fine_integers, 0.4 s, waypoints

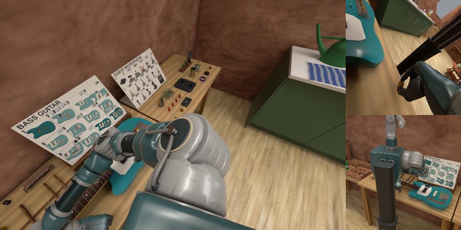R 337 30 60, 0 0 -100, -92 -40 0, 4, tips 15 32 124, 17 60 125, 6 44 65, -9 40 58, -21 40 52. Base. Head -74 53. Camera 73 -72 770, 16 -58 -80, -96 -27 0
33727,3049,6010,26291,-17141,-11,447,1529,3246,12382,1691,6004,12504,645,4383,6545,-947,4036,5800,-2125,4002,5245,0,0,0,-12991,9210

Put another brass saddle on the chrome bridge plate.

38109,-4687,9487,22186,-22226,-43,0,1718,4747,11899,1858,4549,11992,647,4483,6235,-1048,4106,5632,-2118,4083,5144,19,15,-1,-12987,9210
